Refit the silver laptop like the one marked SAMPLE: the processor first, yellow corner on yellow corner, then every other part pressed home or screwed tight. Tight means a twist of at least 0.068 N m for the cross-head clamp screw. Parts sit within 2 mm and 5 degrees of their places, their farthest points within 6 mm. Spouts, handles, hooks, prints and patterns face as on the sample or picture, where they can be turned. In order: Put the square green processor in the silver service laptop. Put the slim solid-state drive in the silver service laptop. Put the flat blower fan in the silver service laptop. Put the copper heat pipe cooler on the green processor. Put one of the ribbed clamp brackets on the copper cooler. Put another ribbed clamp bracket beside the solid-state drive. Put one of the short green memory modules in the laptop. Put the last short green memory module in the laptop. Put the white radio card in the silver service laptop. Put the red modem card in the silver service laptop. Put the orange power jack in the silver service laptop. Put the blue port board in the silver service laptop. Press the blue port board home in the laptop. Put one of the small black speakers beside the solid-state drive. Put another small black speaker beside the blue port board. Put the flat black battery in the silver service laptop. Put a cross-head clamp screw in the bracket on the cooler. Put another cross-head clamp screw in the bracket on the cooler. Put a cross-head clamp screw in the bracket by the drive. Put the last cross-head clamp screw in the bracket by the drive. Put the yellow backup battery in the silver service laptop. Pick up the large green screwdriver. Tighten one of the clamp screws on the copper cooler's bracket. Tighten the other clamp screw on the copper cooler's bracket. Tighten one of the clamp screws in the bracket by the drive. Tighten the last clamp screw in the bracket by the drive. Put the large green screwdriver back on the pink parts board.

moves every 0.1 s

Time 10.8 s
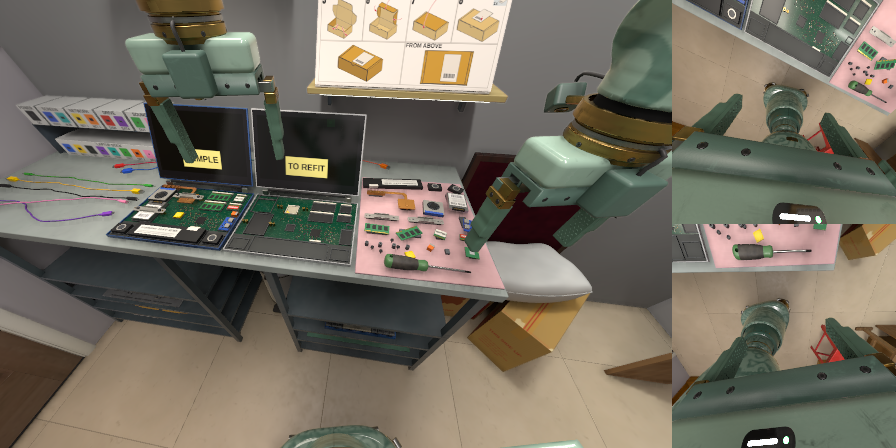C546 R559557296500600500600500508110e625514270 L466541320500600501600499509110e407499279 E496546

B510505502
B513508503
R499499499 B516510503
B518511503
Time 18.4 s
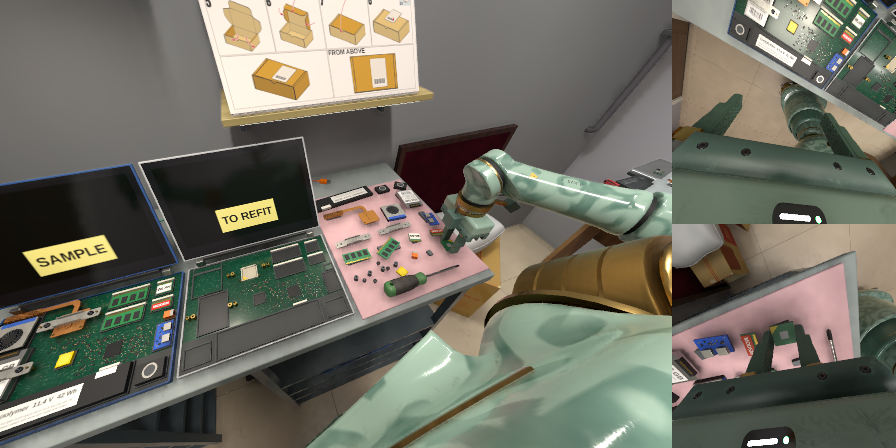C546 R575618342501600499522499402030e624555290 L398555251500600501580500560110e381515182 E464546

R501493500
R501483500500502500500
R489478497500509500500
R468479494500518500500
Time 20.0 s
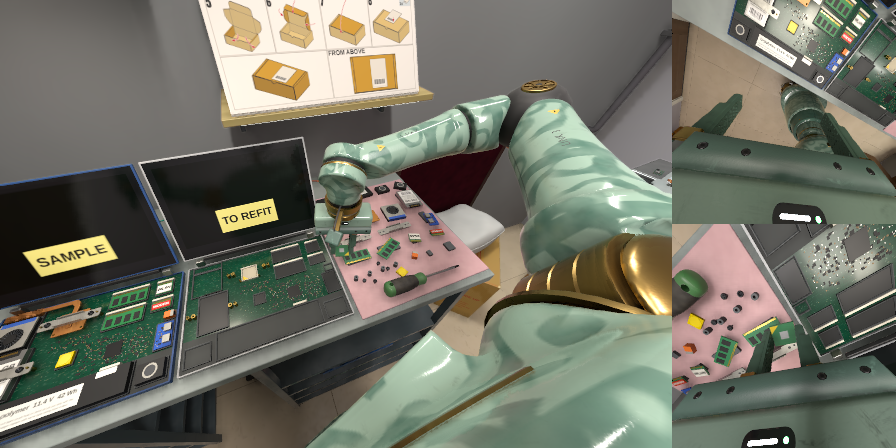C546 R501608330501600500400501505030e570535339 L398555251500600501580500560110e381515182 E464546

R443499491500543501500
R443499491500542501500
R443500491500542501500
R443500491500542500500
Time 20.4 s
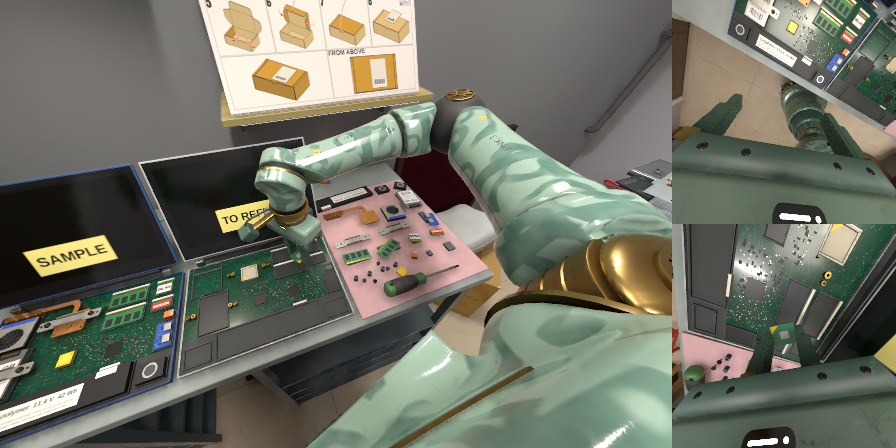C546 R476608326501600500423500564030e545539342 L398555251500600501580500560110e381515182 E464546

R442501491500539500500
R441503491500533501500
R452508493500522501500
R470515495500512501500
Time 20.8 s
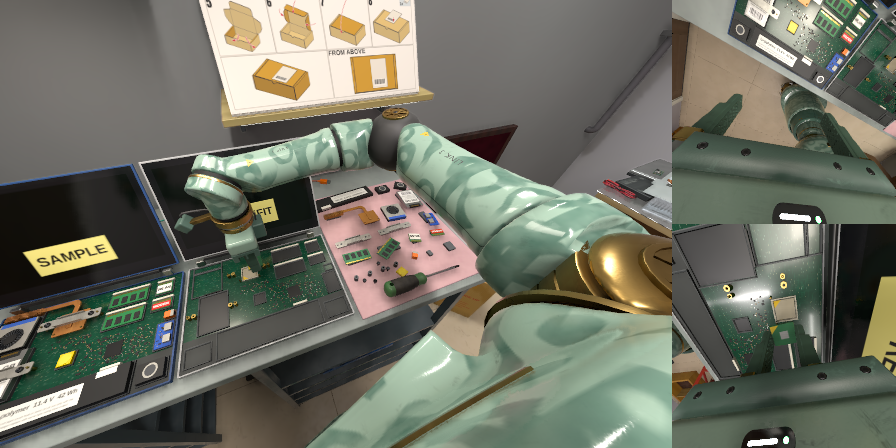C546 R453610322502600500462501592030e522544336 L398555251500600501580500560110e381515182 E464546

R487515498
R496507500
R499502500500500501500
R500500500
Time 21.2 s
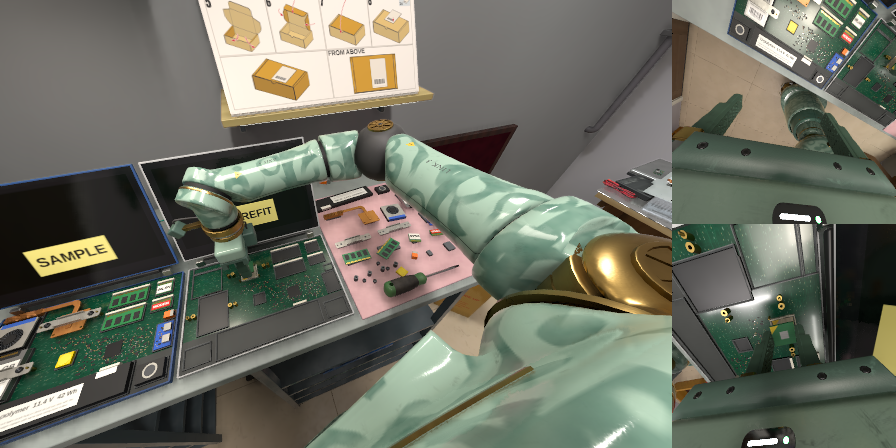C546 R449614321500600500465500594030e519547335 L398555251500600501580500560110e381515182 E464546

hold
R501501501
R501504501
R501506500
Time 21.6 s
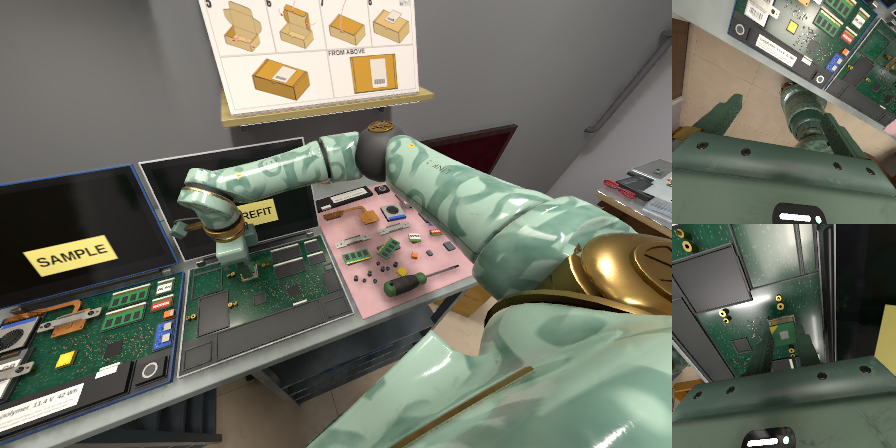C546 R449615321500600500465500594030e519548335 L398555251500600501580499560110e381516182 E464546

R501507500501500499500
R500506500
R500505500
hold
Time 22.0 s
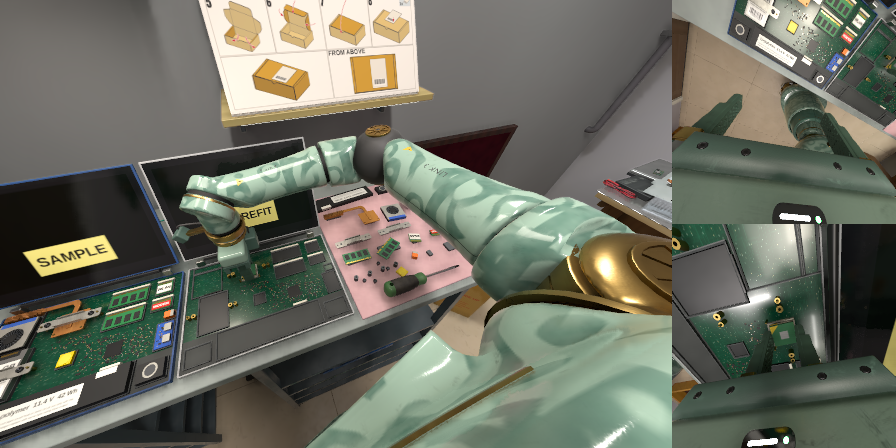C546 R449618322501600500465500594030e519549334 L398555251500600501580499560110e381516182 E464546

hold
hold
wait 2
R501499499
hold
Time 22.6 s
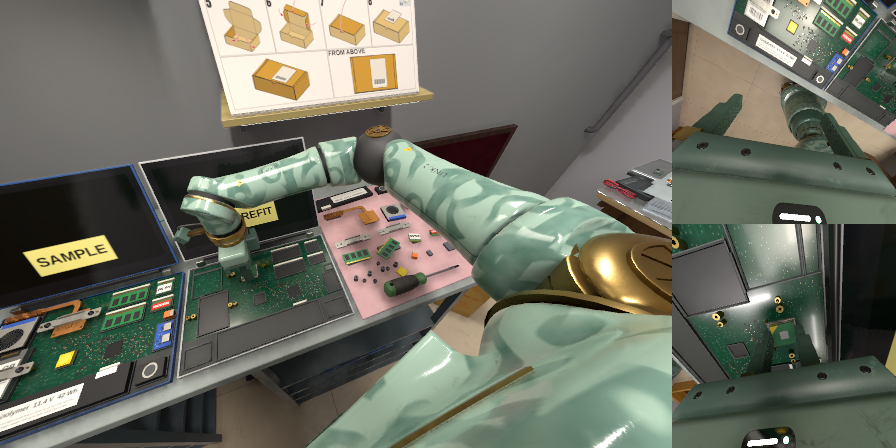C546 R450618321501600500465500594030e519549334 L398555251500600501580499560110e381516182 E464546

hold
hold
R500500500500500500510
R500500499500500500505
hold
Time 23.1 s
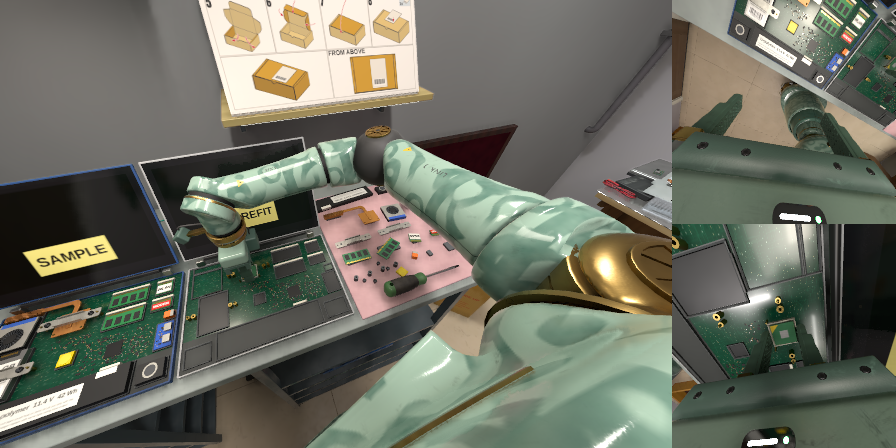C546 R449618321501600500466500594035e519549334 L398555251500600501580499560110e381516182 E464546

hold
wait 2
R501488500
R504478501500498501523
R521476508500493500500
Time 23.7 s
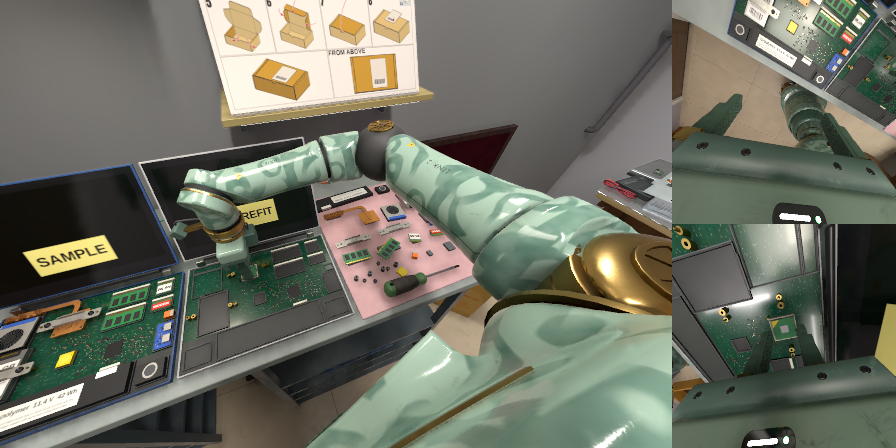C546 R450613322500600500464500593040e520546335 L398555251500600501580499560110e381516182 E464546

R541481515500488500500
R554489520500483500500
R559496522500479500500
R561499523500477500500
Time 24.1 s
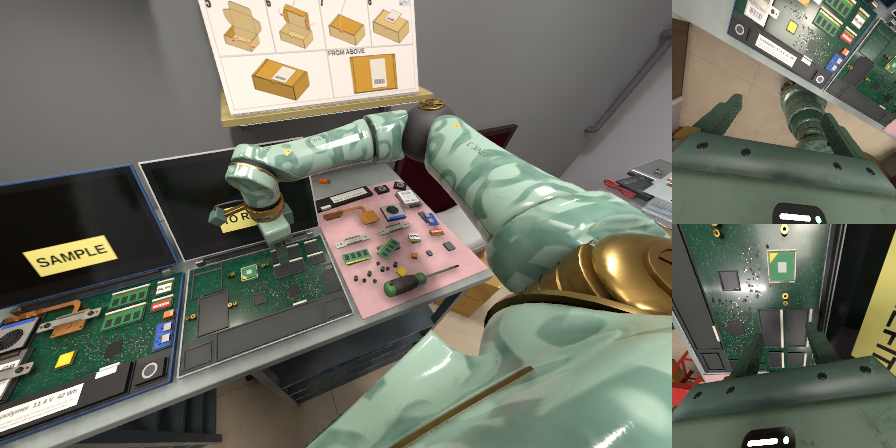C546 R471608330500600501443499582058e541541341 L398555251500600501580499560110e381516182 E464546

R562500523500477499500e562490501
R562500524500476499500e560490496
R561500526500476499500e558493491
R557500529500477499500e553495487
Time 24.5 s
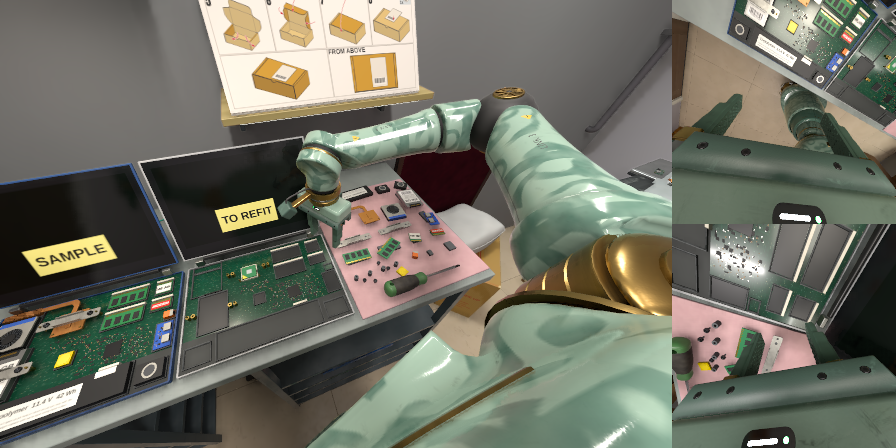C546 R497607341500600500418499557058e568537340 L398555251500600501580499560110e381515181 E464546

R555500533500477499500
R555501536500476499500
R555500538500476500500
R553500538500477500500
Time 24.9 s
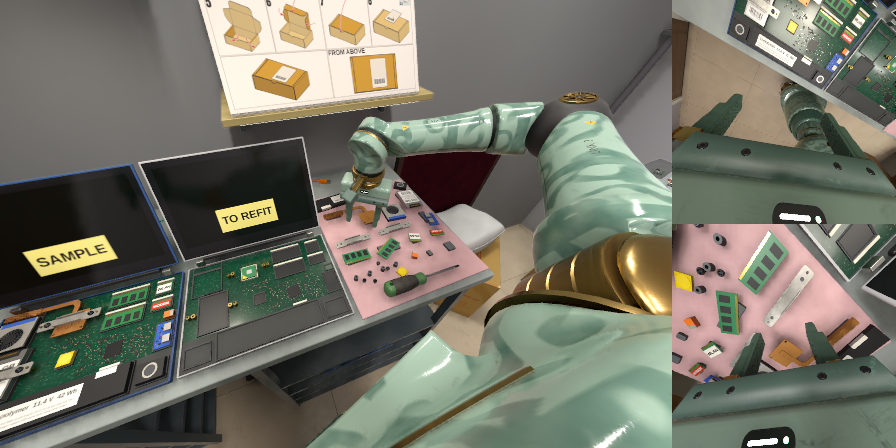C546 R521608356499600499403500525058e588537333 L398555251500600501580499560110e381516182 E464546

R553500538500477499500
R554500538501477499500
R554500538501477499500
R553501537500481499500
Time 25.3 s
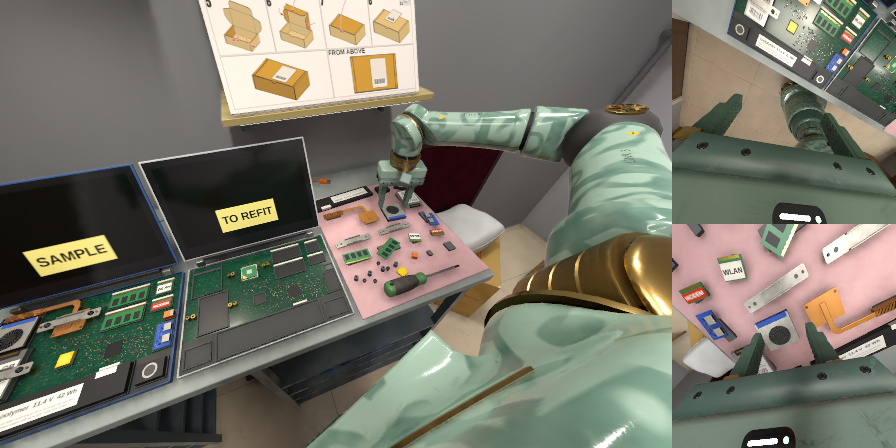C546 R544608373500600499401500490058e598539327 L398555251500600501580499560110e381515182 E464546

R548502534500486499500
R536507526501491499500
R521510516e498499502
R510507508501499500500
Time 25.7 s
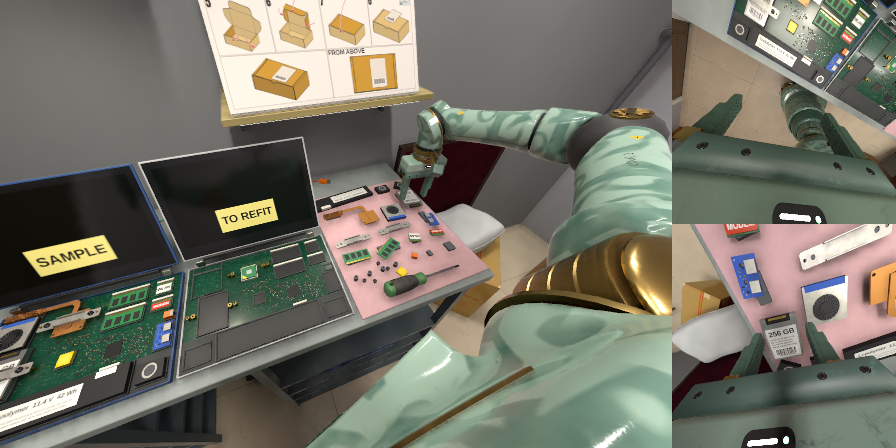C546 R560611384501600499403500476058e599539326 L398555251500600501580499560110e381515182 E464546

hold
hold
hold
R500506499500500499500
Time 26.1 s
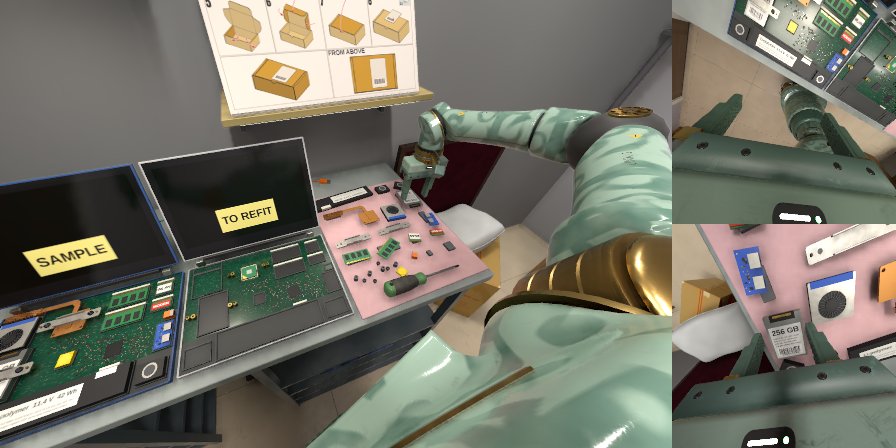C546 R560612385500600499403500475058e599539326 L398555251500600501580500560110e381515182 E464546

R500511499
R500512499
R500510500501500500500
R500506500
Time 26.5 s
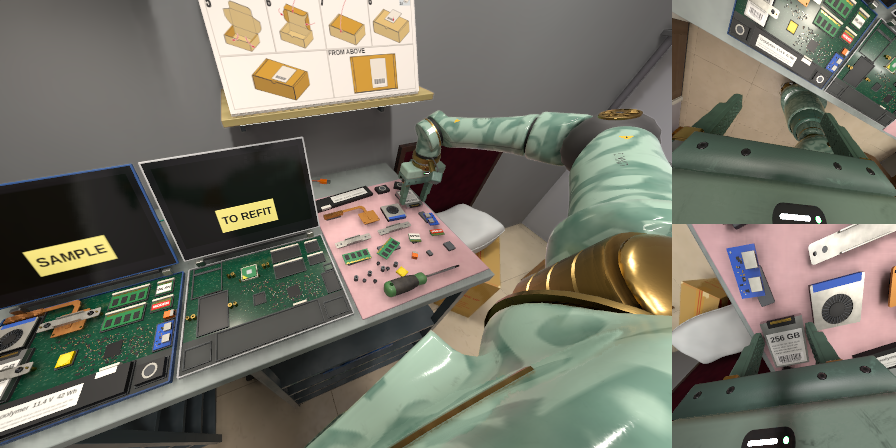C546 R560617384501600500403501475058e598540327 L398555251500600501580500560110e381515182 E464546

R500502500
hold
hold
R500499499500500500484
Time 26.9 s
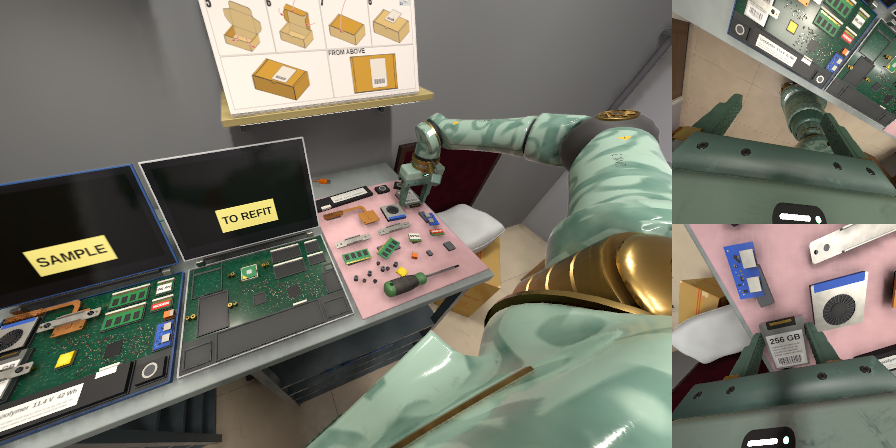C546 R560617384501600500403501475056e598540327 L398555251500600501580500560110e381515182 E464546

hold
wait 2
R500498500
R501488500500499500500
R498478498500497500500
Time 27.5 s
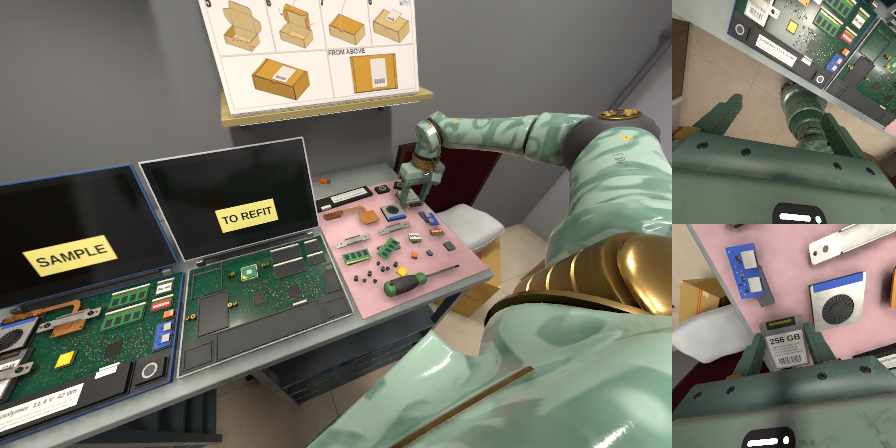C546 R560615384501600500403501475054e598540326 L398555251500600501580500560110e381515181 E464546

R482477487500490500500
R465481475500481499500
R455488467500471499500
R450496464500463500500
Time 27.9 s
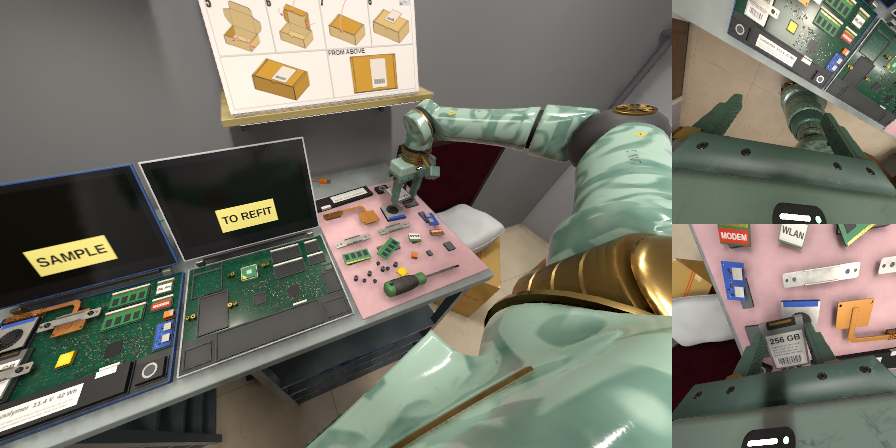C546 R547607375502600501414502449054e598538326 L398555251500600501580500560110e381515182 E464546

R449500463499459501500e485492511
R449500463499458501500
R449499463499458501500
R449500463499457500500
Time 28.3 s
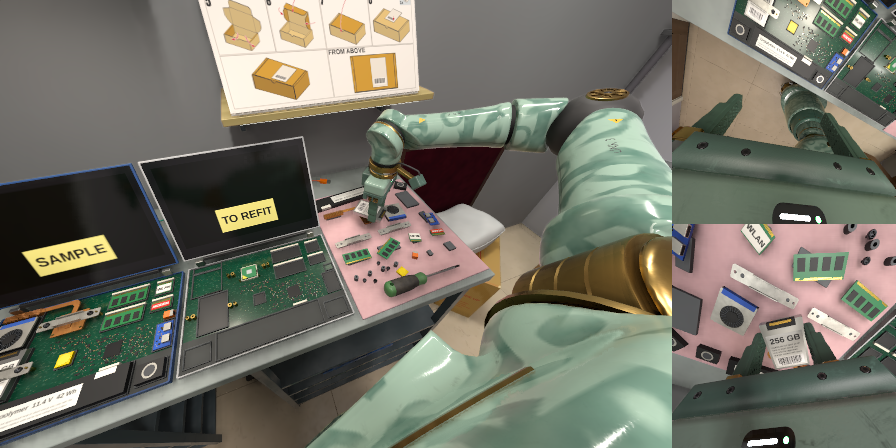C546 R525607359501600501460501408054e590535332 L398555251500600501580500560110e381515182 E464546

R449500463500457500500
R448500463500458501500
R448500464499458501500
R449500465499458500500
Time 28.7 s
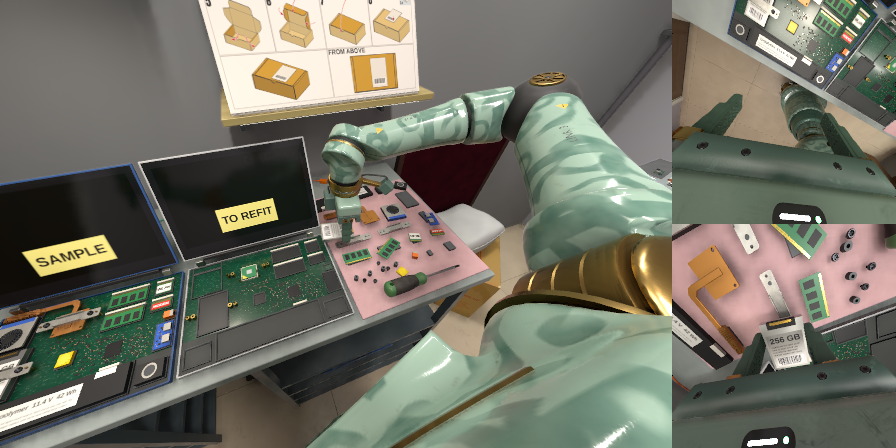C546 R503607344501600501523501403054e572532339 L398555251500600501580500560110e381515182 E464546

R448500465499458500500e444490509
R446500466499457501500
R446500467499458501500
R446501467499458500500
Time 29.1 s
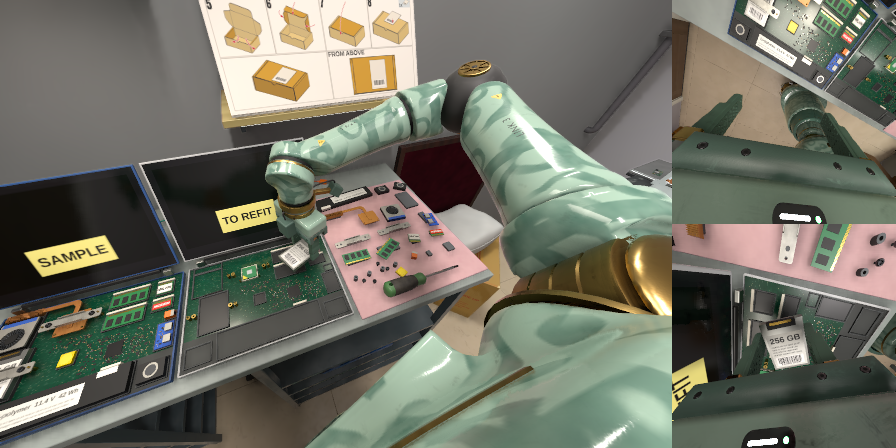C546 R480608329501600501577500436054e547529341 L398556251500600501580500560110e381516182 E464546

R446500468499458500500
R446499467500457501500
R446499467500458501500
R445500467500460501500
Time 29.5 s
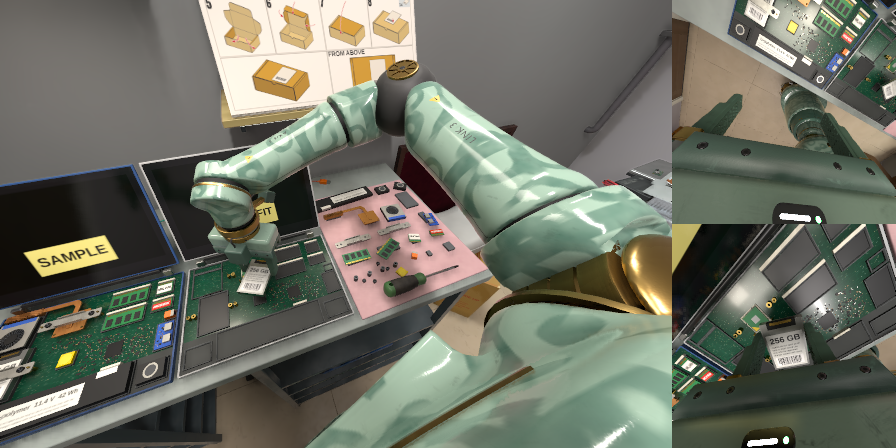C546 R456608315501600501600499495054e521528335 L398556251500600501580500560110e381516182 E464546

R447503468499468501500
R451508470499476501500
R466514479500485501500
R483517490500493501500
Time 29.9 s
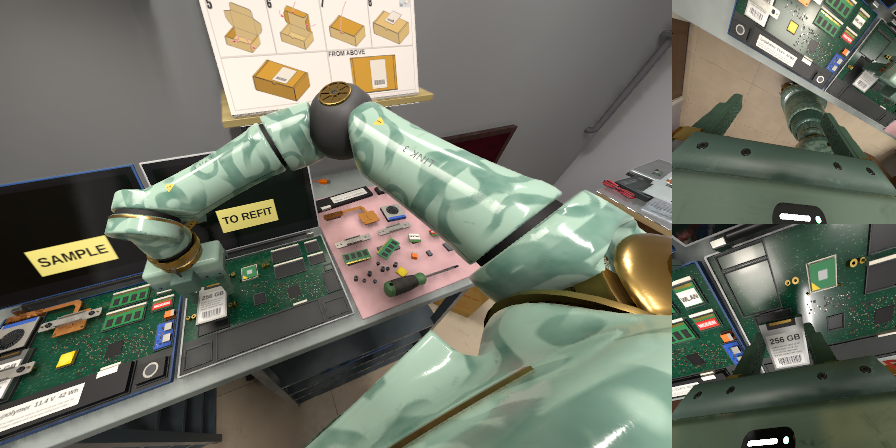C546 R437611303501600500595499533054e502532324 L398556251500600501580500560110e381516182 E464546

R494512497
hold
R500500500
hold
R500500500
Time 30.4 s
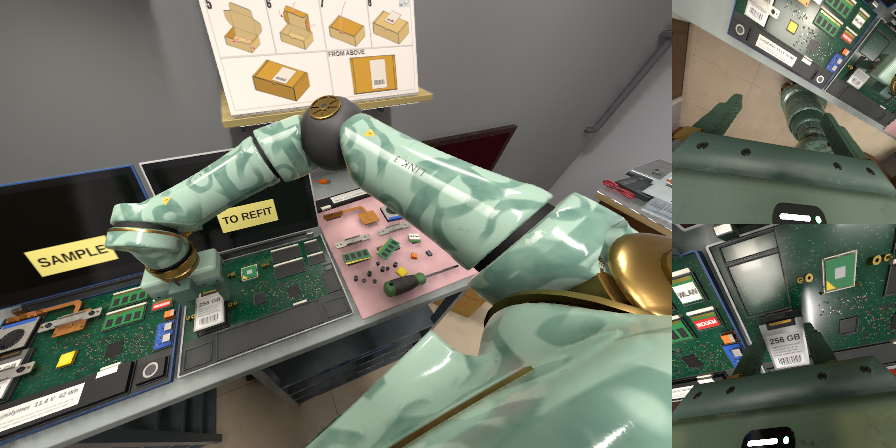C546 R435615302500600500594500534054e500535323 L398556251500600501580499560110e381516182 E464546

R500503500
R499507500
R499507500
R500505500
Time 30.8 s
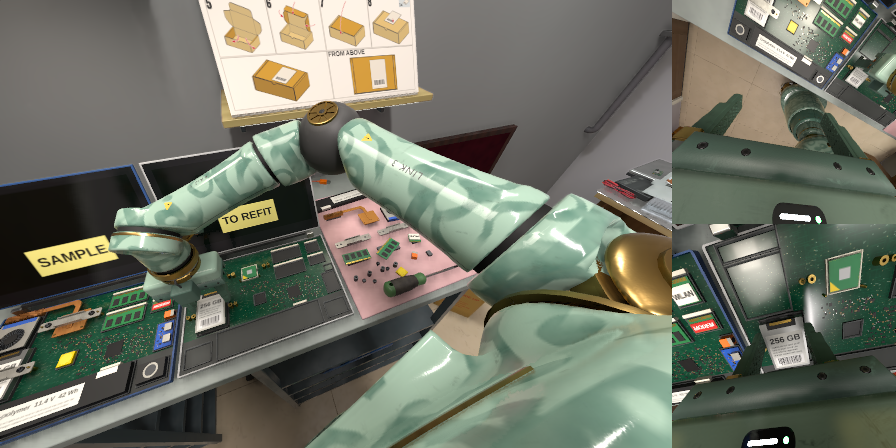C546 R435617302500600500594500534054e499536322 L398556251500600501580499560110e381516182 E464546

R501502500
hold
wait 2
R501500500501500500510
R501500500501500500505
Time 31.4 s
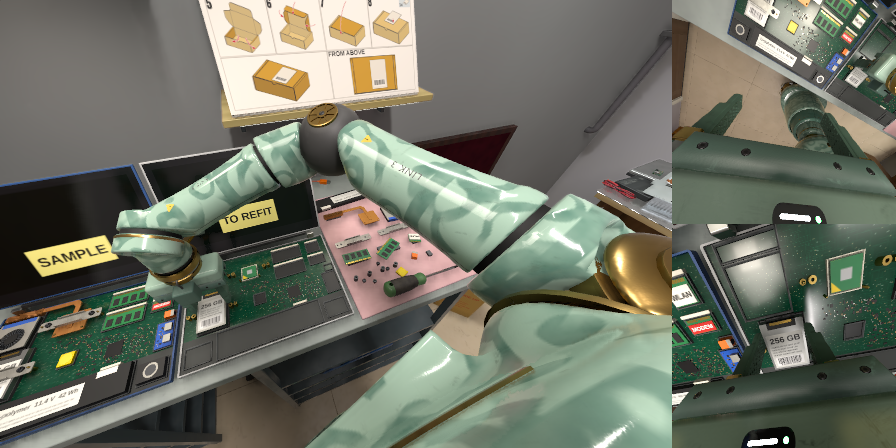C546 R435618302500600501594500534062e499537322 L398556251500600501580499560110e381516182 E464546

R501500499
hold
hold
R501495500
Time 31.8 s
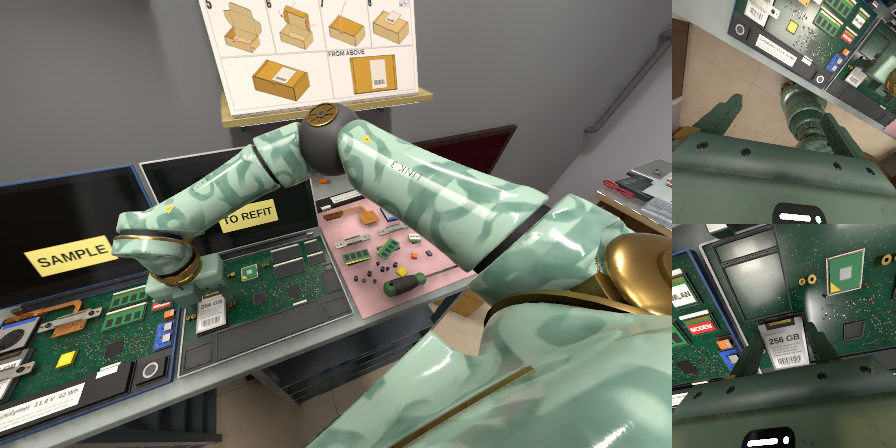C546 R435618302500600501594500534059e499537322 L398556251500600501580499560110e381516182 E464546

R501491500
R500493500
R500497499500500500460
R502499495500500500460
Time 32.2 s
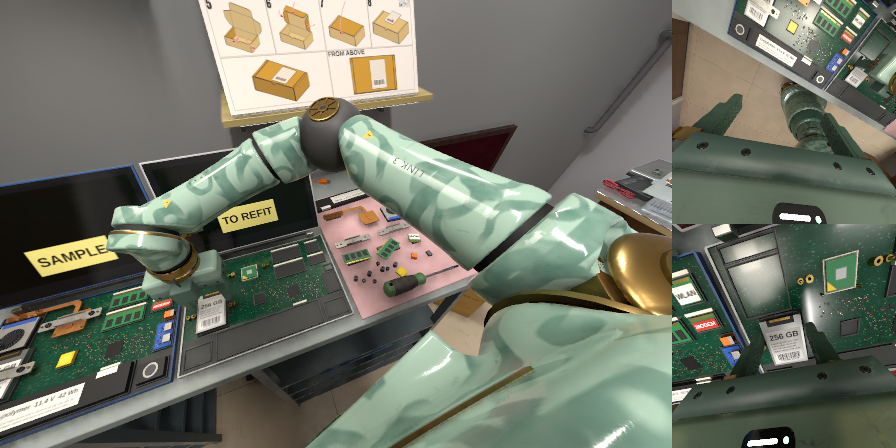C546 R435615302500600501594499534054e500535323 L398556251500600501580499560110e381516182 E464546

R503499492500500500460
R504499491500500500489
R504500491
R502501494
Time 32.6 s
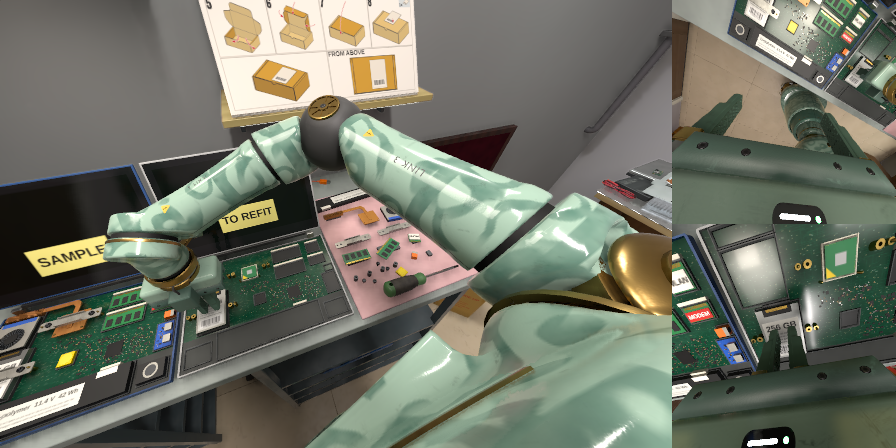C546 R437615298500600501594499534012e500535322 L398556251500600501580499560110e381516182 E464546

R501502498
R500502499
R500503500
R501505500
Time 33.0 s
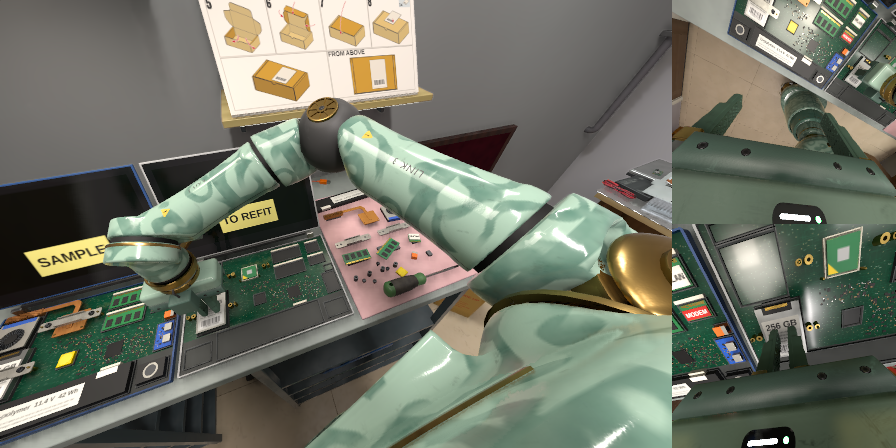C546 R437616298500600501594499534012e499535322 L398556251500600501580499560110e381516182 E464546

R501508500
R501511500
R501514500
R501515500
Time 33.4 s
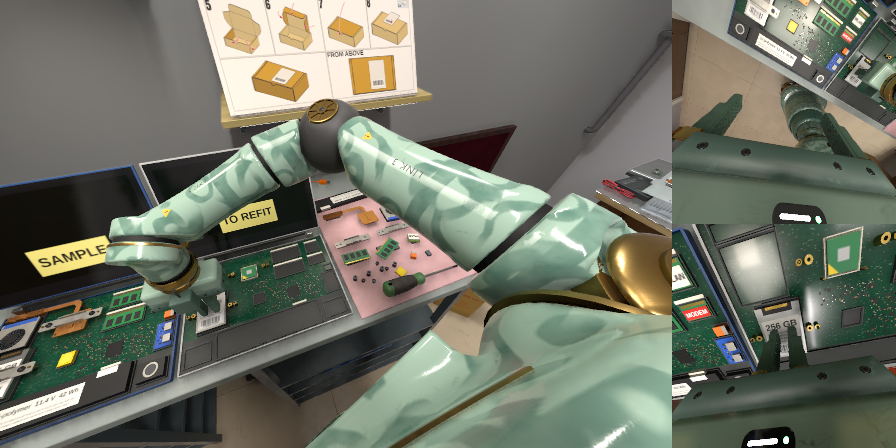C546 R436617298500600501594500534012e499536323 L397556251500600501580500560110e380516182 E464546

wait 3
R501516500
hold
hold
R501511500
R501506500
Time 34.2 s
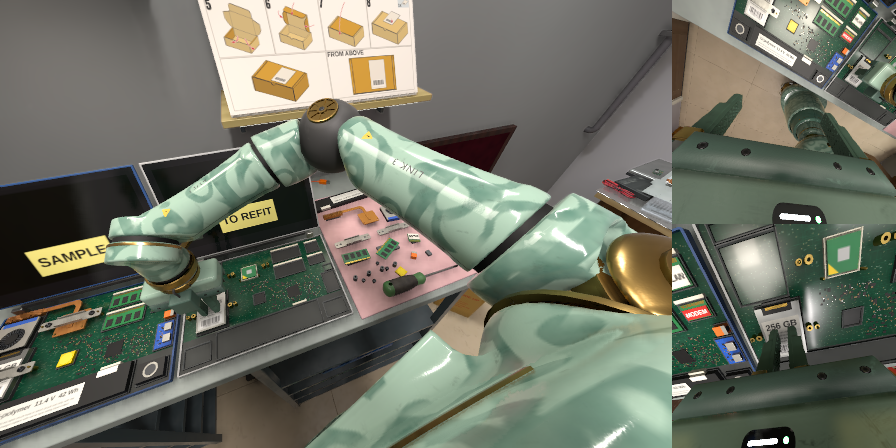C546 R436616298500600501594500534012e499535322 L398556251500600501580500560110e380516182 E464546

R501501500
R501497500
R501496500
hold
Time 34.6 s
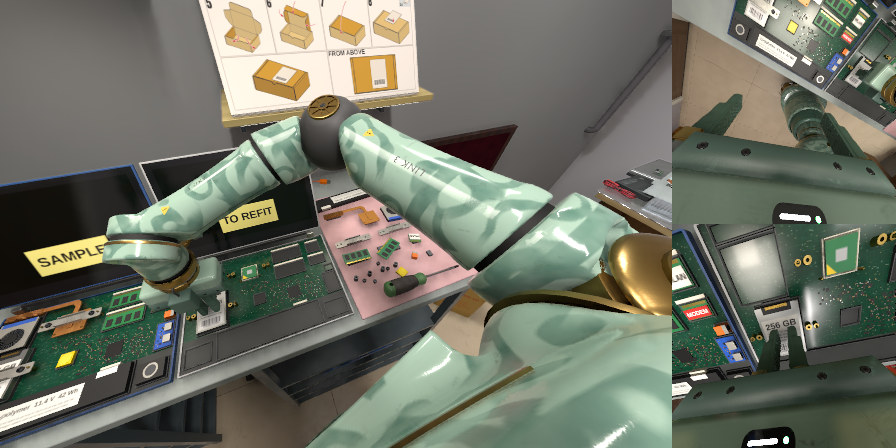C546 R437615298500600501594499534012e500534322 L398555251500600501580499560110e381516182 E464546

hold
hold
R493500497
R488500495
R491501496
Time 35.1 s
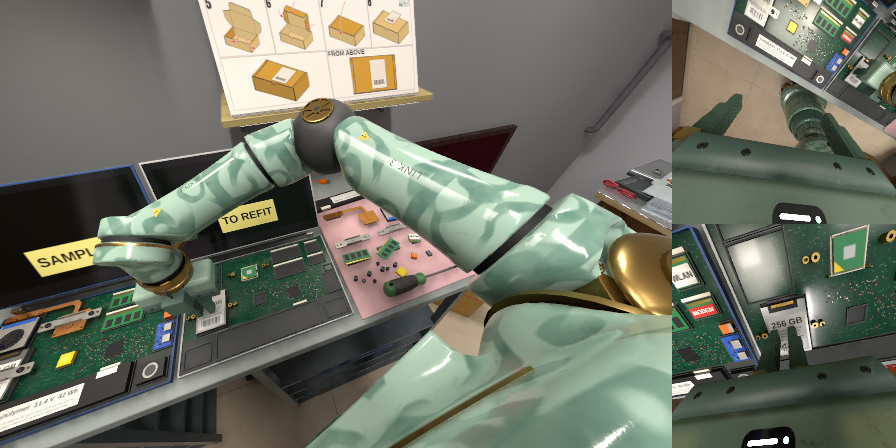C546 R434615297500600501594499534012e497535320 L398555251500600501580500560110e381516182 E464546

hold
R501502501
R501504501
R501506500
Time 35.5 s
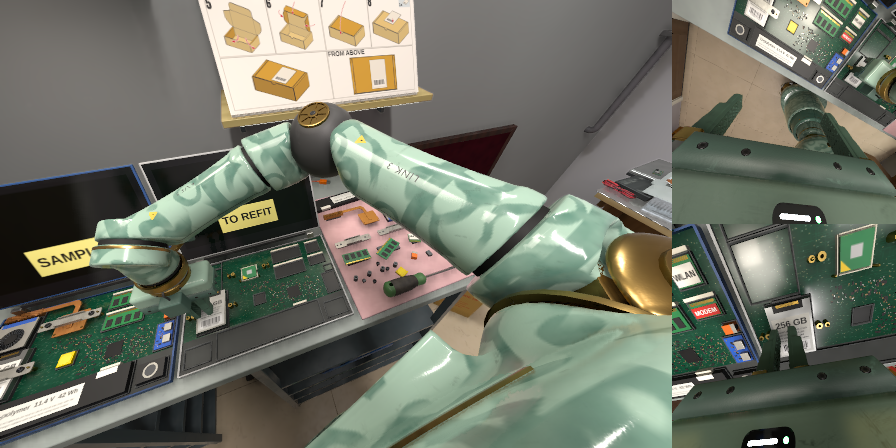C546 R433616297500600501594499534012e497536320 L398555251500600501580500560110e381516182 E464546

R501508499
R502511499
R502514499
hold
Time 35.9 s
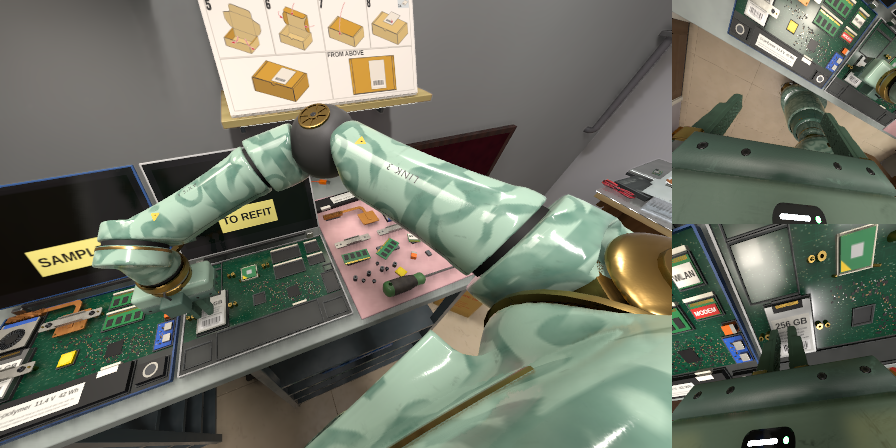C546 R433617297500600501594500534012e497536320 L398556251500600501580500560110e380516182 E464546

R501513500
hold
hold
R501502500
R503491501500501500540
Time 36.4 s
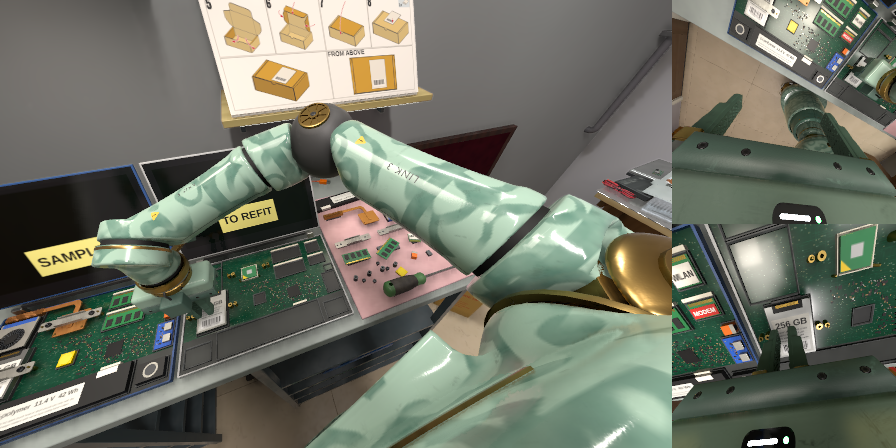C546 R434616297501600501594499534012e497536320 L398556251500600501580499560110e381516182 E464546

R515480508500507500540
R530474517500515500540
R542484525500526500517
R548495530500535500500
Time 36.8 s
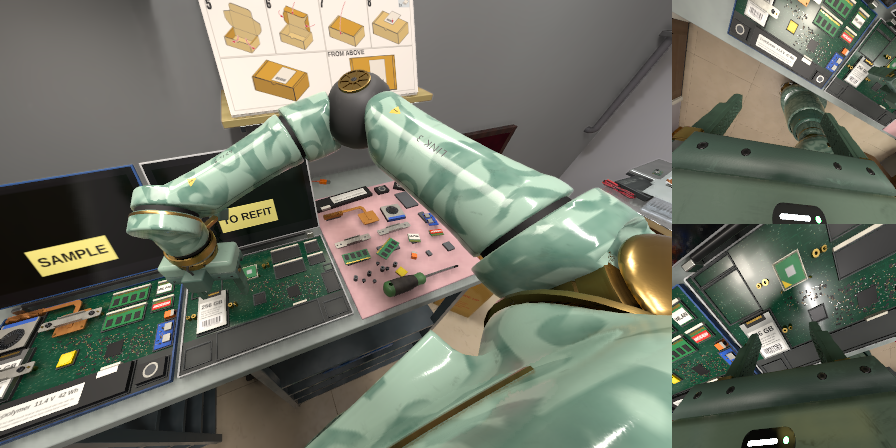C546 R447609305500600501600500505068e508529328 L398555251500600501580499560110e381516182 E464546

R550499531500541500500
R550500530500543499500
R548500529500542499500
R547500529500542500500
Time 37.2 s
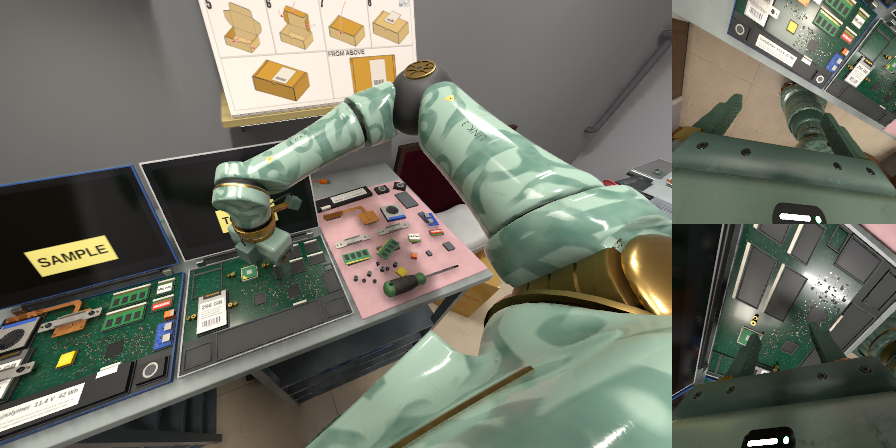C546 R468608319500600501583501445068e530529338 L398555251500600501580499560110e381516182 E464546

R548500529500543500500
R548500529500542499500
R547500529500542499500
R547500528500542499500
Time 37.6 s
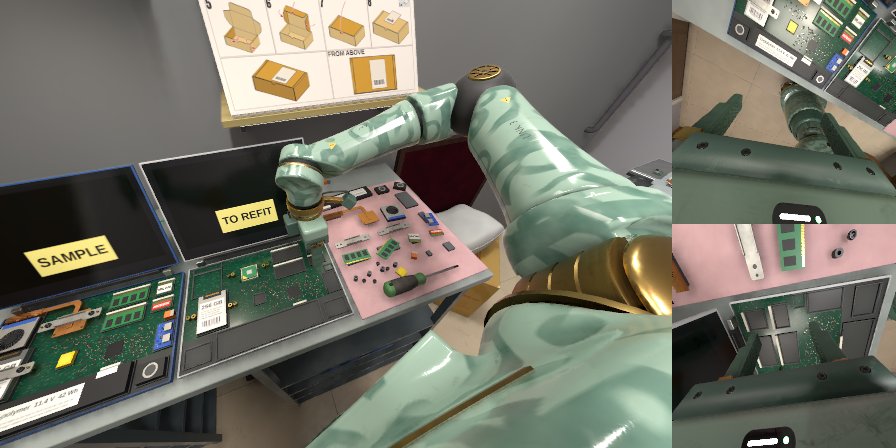C546 R489609332500600500533500406068e554531341 L398555251500600501580499560110e381516182 E464546

R547500529500542500500
R547500530500542500500
R546500530500542499500
R545500531500542499500
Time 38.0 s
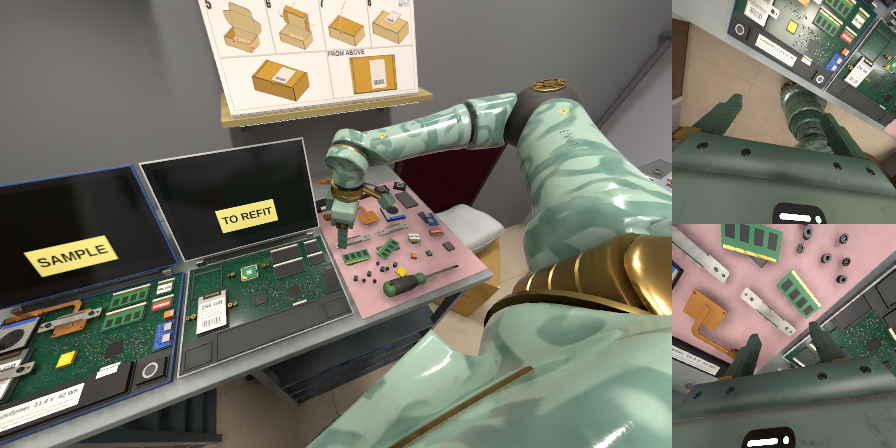C546 R510609345500600500470500405068e576534338 L398555251500600501580499560110e381516182 E464546

R543499533500542499500
R542499535500541499500
R542500537500541499500
R543501538500541500500
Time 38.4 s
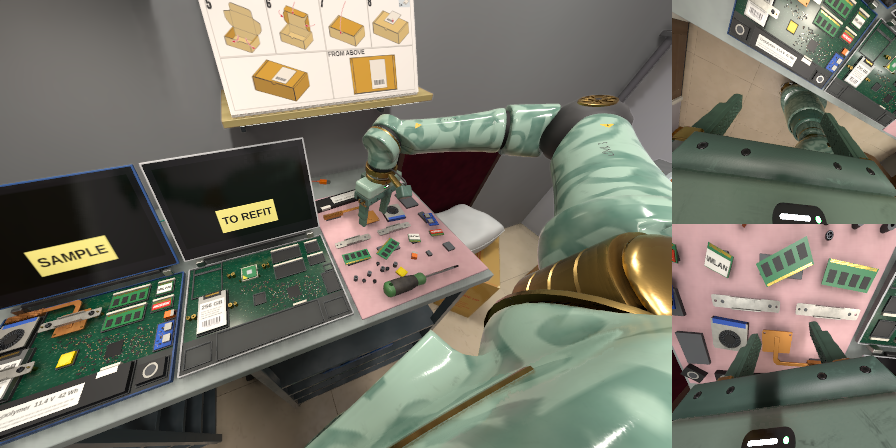C546 R528609361501600499419500441068e590537331 L398556251500600501580499560110e381516182 E464546

R543501538501535500500
R541503537501528499500
R530510527500517499500
R516514515500507500500
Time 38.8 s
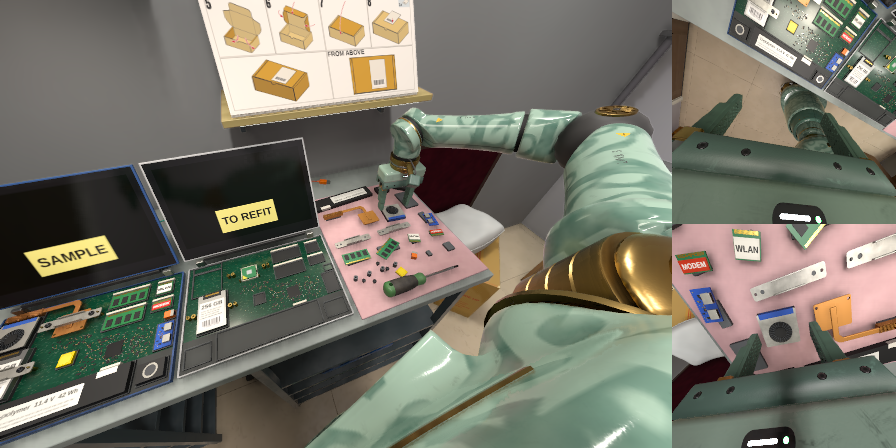C546 R543612374500600499404500474068e596539328 L398555251500600501580499560110e380516182 E464546

R507509507
hold
hold
R499500499
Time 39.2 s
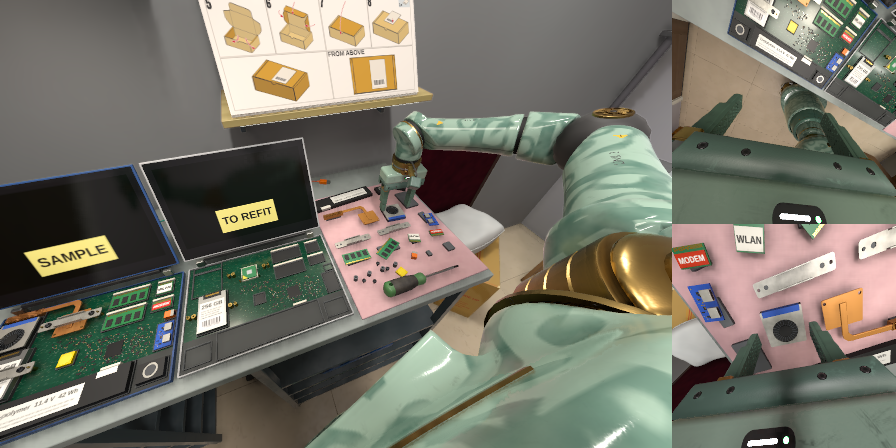C546 R544613375500600499403500474068e596540328 L398555251500600501580499560110e381516182 E464546

R499501500
R500506499
R500510499501499499500
R499512499
